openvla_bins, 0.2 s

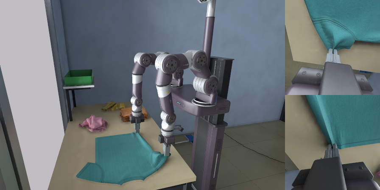R -38 253 1230, 0 95 30, -96 8 -25, 5. L 133 324 966, -1 95 30, -27 -29 92, 3. Base. Camera 639, 0 -95 -30

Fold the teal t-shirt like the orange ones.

127 127 127 128 128 128 18 128 126 127 128 128 128 0 128 128 128
